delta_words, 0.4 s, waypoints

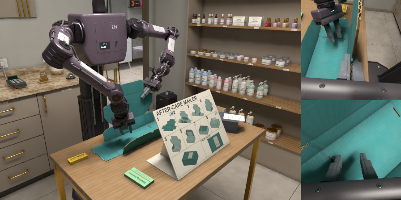R -129 603 1108, 9 89 45, 97 -19 18, 35. L -49 464 1271, -59 59 -55, -69 -1 73, 3. Base. Camera 1454, 0 36 93, 100 0 0

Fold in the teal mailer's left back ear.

R left 79 down 4 near 55 ccw 16 tipright 5 open 26 L down 1 tipaway 0 close 3 B500500500
